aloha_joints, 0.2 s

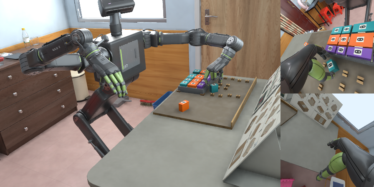R joints 35 106 -8 110 102 -75 18, 377 -442 251, 0 0 -100, 100 0 0, 96, tips 15 -12 123, 21 106 124, 4 106 125, -13 107 122, -28 104 102. L joints 87 32 -83 60 122 -99 -96, 512 177 69, 0 0 -100, 62 78 0, 51, tips 15 -14 124, 24 -80 125, 6 -80 126, -10 -40 66, -21 -39 60. Torso joints 340. Camera 1075 -1122 658, -58 70 -41, 79 60 -10
[1.523, 0.558, -1.447, 1.046, 2.132, -1.732, -1.684, 0.53, 0.015, -0.014, 0.124, 0.024, -0.080, 0.125, 0.006, -0.080, 0.126, -0.010, -0.040, 0.066, -0.021, -0.039, 0.060, 0.607, 1.853, -0.145, 1.927, 1.781, -1.305, 0.312, 1.00, 0.015, -0.012, 0.123, 0.021, 0.106, 0.124, 0.004, 0.106, 0.125, -0.013, 0.107, 0.122, -0.028, 0.104, 0.102, 0.340]

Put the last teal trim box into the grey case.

[1.511, 0.559, -1.471, 1.045, 2.139, -1.708, -1.708, 0.44, 0.015, -0.019, 0.124, 0.024, -0.075, 0.125, 0.006, -0.075, 0.126, -0.010, -0.040, 0.067, -0.021, -0.039, 0.059, 0.605, 1.853, -0.141, 1.925, 1.782, -1.306, 0.312, 1.00, 0.015, -0.012, 0.123, 0.021, 0.106, 0.124, 0.004, 0.106, 0.125, -0.013, 0.107, 0.122, -0.028, 0.104, 0.102, 0.339]
